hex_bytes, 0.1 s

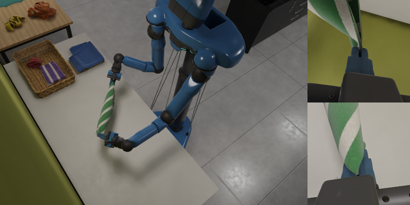R -193 1539 1144, -24 79 -56, -97 -16 18, 7. L -228 1517 742, -82 35 45, -26 48 -84, 3. Base. Camera 2554, 7 83 55, 100 -8 0

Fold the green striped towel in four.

7DA7A78378117D3804EFB89483B7F1832839841FF5800800800
